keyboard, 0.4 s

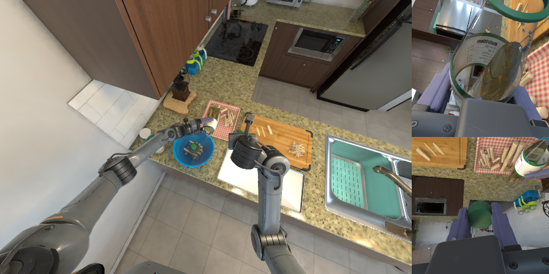R 142 523 279, 15 72 68, -99 12 9, 31. L 28 718 458, 94 7 34, -3 99 -12, 70. Base. Head 15 63. Camera 1813, 0 89 45, 100 0 0

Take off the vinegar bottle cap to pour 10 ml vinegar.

R> x31 L> d3 r6 i3 l1 x4
